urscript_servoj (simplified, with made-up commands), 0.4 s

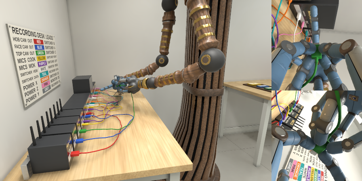R joints -52 4 65 69 85 -101 -99, 509 -17 164, 1 100 4, 20 -4 98, 16, tips 0 -17 162, 115 0 177, -1 18 162, -122 0 175. L joints -64 -31 13 103 -104 -21 -18, 486 -16 170, 84 -52 -16, 47 56 69, 20, tips 0 19 178, 17 1 178, 0 -21 179, -19 -1 179. Torso joints 601. Base. Camera 334 1179 436, 3 -97 -25, -100 -2 -3
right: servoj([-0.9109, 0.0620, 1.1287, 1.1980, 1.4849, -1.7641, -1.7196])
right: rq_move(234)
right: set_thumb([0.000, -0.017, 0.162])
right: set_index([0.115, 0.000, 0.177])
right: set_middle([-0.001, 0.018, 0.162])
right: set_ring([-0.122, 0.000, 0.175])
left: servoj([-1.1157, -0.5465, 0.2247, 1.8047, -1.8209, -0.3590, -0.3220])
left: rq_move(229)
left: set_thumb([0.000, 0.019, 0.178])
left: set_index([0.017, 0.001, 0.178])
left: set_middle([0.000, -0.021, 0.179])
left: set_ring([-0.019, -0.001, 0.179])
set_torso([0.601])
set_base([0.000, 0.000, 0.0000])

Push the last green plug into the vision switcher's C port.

right: servoj([-0.9092, 0.0630, 1.1295, 1.1965, 1.4835, -1.7668, -1.7207])
right: rq_move(230)
right: set_thumb([0.000, -0.018, 0.162])
right: set_index([0.116, 0.000, 0.176])
right: set_middle([-0.001, 0.021, 0.162])
right: set_ring([-0.123, 0.000, 0.175])
left: servoj([-1.1166, -0.5468, 0.2251, 1.8048, -1.8219, -0.3607, -0.3199])
left: rq_move(248)
left: set_thumb([0.000, 0.017, 0.177])
left: set_index([0.013, 0.000, 0.176])
left: set_middle([0.000, -0.014, 0.176])
left: set_ring([-0.014, 0.000, 0.176])
